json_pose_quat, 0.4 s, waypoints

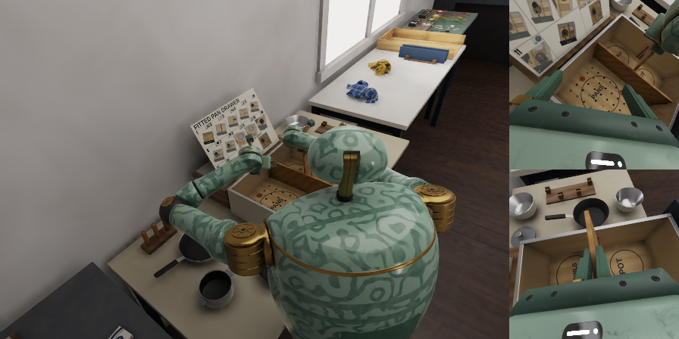R 714 -166 935, 43 -61 -67, -77 -64 9, 9. L 572 115 1007, 68 -25 -69, -34 -94 0, 110. Base. Camera -382 268 1768, 77 -11 -63, -20 -98 -8
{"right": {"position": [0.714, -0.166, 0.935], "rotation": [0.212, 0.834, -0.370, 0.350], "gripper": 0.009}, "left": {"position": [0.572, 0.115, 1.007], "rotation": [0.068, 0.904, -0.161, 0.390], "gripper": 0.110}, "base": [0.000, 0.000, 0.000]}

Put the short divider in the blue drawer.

{"right": {"position": [0.710, -0.169, 0.927], "rotation": [0.202, 0.831, -0.379, 0.354], "gripper": 0.000}, "left": {"position": [0.572, 0.115, 1.008], "rotation": [0.068, 0.904, -0.161, 0.391]}}
